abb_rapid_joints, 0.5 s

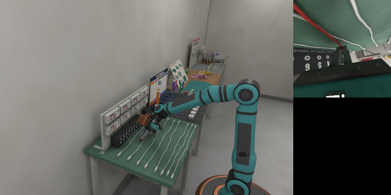R joints 19 4 120 59 52 -104, 708 -63 29, 49 55 -68, -74 67 0, 9. Base. Camera 470 1011 795, 18 -90 -39, -97 -22 5
MoveAbsJ [19.0,3.9,119.8,59.0,52.2,-103.7], vmax, fine, tool0;
g_MoveTo 9.4;
Set_base [0.0,0.0,0.0];

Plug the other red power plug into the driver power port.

MoveAbsJ [22.0,-3.0,122.9,57.9,41.5,-88.7], vmax, fine, tool0;
g_MoveTo 0.0;
Set_base [-0.1,0.1,0.0];
